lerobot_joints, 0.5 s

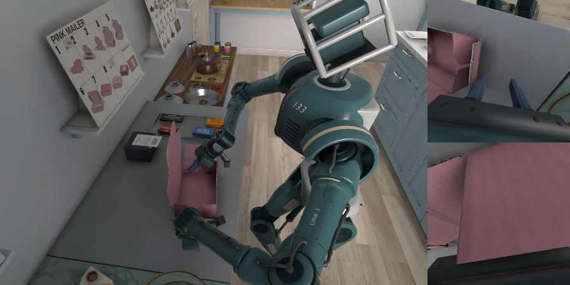R joints 50 38 -87 115 11 -77 85, 460 -115 30, 66 1 -75, -1 100 0, 2. L joints 66 63 -87 105 96 -59 36, 415 223 58, -1 -43 -90, -2 90 -43, 47. Torso joints 419. Base. Camera 338 769 869, 2 -78 -62, -100 -3 0
{"right_j1.pos": 49.9, "right_j2.pos": 37.9, "right_j3.pos": -86.9, "right_j4.pos": 115.0, "right_j5.pos": 10.7, "right_j6.pos": -77.3, "right_j7.pos": 84.8, "right_grip.pos": 2, "left_j1.pos": 66.0, "left_j2.pos": 62.9, "left_j3.pos": -87.4, "left_j4.pos": 104.6, "left_j5.pos": 95.9, "left_j6.pos": -59.1, "left_j7.pos": 36.0, "left_grip.pos": 43, "t1.pos": 419.1, "forward.pos": 0.0, "left.pos": 0.0, "turn_left.pos": 0.0}

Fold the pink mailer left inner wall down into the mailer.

{"right_j1.pos": 49.4, "right_j2.pos": 37.8, "right_j3.pos": -87.3, "right_j4.pos": 114.6, "right_j5.pos": 9.5, "right_j6.pos": -76.9, "right_j7.pos": 85.3, "right_grip.pos": 0, "left_j1.pos": 69.1, "left_j2.pos": 60.0, "left_j3.pos": -85.6, "left_j4.pos": 108.5, "left_j5.pos": 94.9, "left_j6.pos": -61.9, "left_j7.pos": 44.0, "left_grip.pos": 63, "t1.pos": 418.8, "forward.pos": -0.2, "left.pos": 0.0, "turn_left.pos": 0.0}
